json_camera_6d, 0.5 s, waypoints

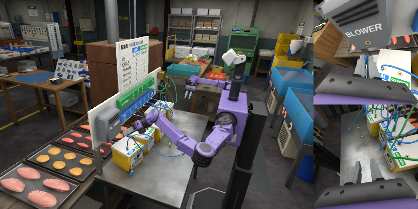R 287 -63 1790, -37 86 -34, -89 -22 40, 28. L -180 170 1120, -85 49 21, 30 11 95, 12. Base. Camera 929, 3 -90 -43
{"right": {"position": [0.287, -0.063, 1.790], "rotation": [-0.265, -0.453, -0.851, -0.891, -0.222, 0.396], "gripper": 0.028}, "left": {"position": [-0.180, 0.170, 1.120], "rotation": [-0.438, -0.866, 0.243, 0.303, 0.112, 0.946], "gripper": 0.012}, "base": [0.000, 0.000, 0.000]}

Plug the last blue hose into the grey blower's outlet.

{"right": {"position": [0.287, -0.063, 1.790], "rotation": [-0.265, -0.453, -0.851, -0.891, -0.222, 0.396], "gripper": 0.028}, "left": {"position": [-0.222, 0.162, 1.134], "rotation": [-0.459, -0.850, 0.259, 0.307, 0.123, 0.944], "gripper": 0.000}, "base": [0.000, 0.000, 0.000]}
